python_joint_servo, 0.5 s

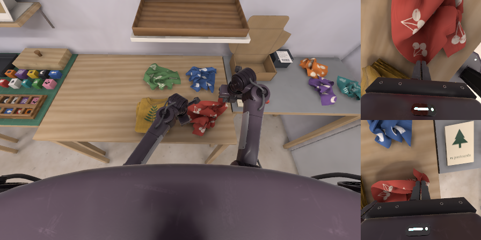R joints 14 -5 13 96 -46 -96 37, 545 -232 927, 26 0 -97, -8 -100 -2, 3. L joints 7 -4 -29 89 -7 -85 -30, 473 -13 847, 18 -11 -98, -91 -40 -12, 2. Torso joints 820. Base. Head 0 62. Camera 119 -1 1512, 47 0 -88, 0 -100 0
right.servo_j([0.241, -0.081, 0.231, 1.682, -0.795, -1.673, 0.642])
right.gripper.move(0.003)
left.servo_j([0.126, -0.068, -0.509, 1.557, -0.129, -1.485, -0.529])
left.gripper.move(0.002)
torso.move(0.820)
base.move(0.000, 0.000, 0.000)
head.move(0.002, 1.082)

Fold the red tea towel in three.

right.servo_j([0.123, -0.090, 0.252, 1.777, -0.721, -1.676, 0.753])
right.gripper.move(0.000)
left.servo_j([0.122, -0.043, -0.495, 1.619, -0.253, -1.527, -0.668])
left.gripper.move(0.000)
